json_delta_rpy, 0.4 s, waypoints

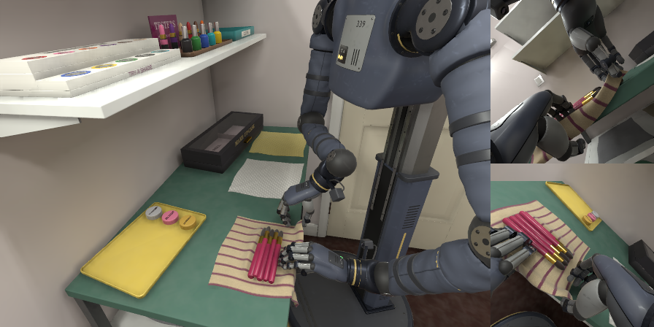R 271 86 486, 0 0 -100, 95 -32 0, 29, tips 15 24 125, 21 69 125, 4 69 125, -13 69 122, -27 71 109. L 317 190 447, 74 -35 -58, -52 25 -82, 46, tips 15 -16 124, 21 -77 125, 4 -77 125, -13 -78 121, -27 -79 110. Base. Camera 476 633 1021, -11 -86 -50, -99 16 -6

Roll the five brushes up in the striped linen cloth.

{"right": {"position": {"x": -6.5, "y": -19.0, "z": 30.4}, "rotation": {"roll": -0.2, "pitch": -0.5, "yaw": 1.5}, "grip": 0.32, "thumb": {"thumb_x": 0.0, "thumb_y": 0.1, "thumb_z": 0.0}, "index": {"index_x": -0.1, "index_y": -0.4, "index_z": -0.1}, "middle": {"middle_x": 0.0, "middle_y": 0.5, "middle_z": 0.0}, "ring": {"ring_x": 0.0, "ring_y": 0.2, "ring_z": 0.0}, "little": {"little_x": 0.3, "little_y": 0.2, "little_z": 0.0}}, "left": {"grip": 0.47, "thumb": {"thumb_x": 0.1, "thumb_y": -0.2, "thumb_z": 0.0}, "index": {"index_x": 0.0, "index_y": 0.1, "index_z": 0.0}, "middle": {"middle_x": -0.2, "middle_y": 0.0, "middle_z": -0.4}, "ring": {"ring_x": 0.1, "ring_y": 0.6, "ring_z": 0.3}, "little": {"little_x": 0.1, "little_y": -0.2, "little_z": 0.0}}, "base": {"forward": 0.1, "left": 0.0, "turn_left": 0.0}}
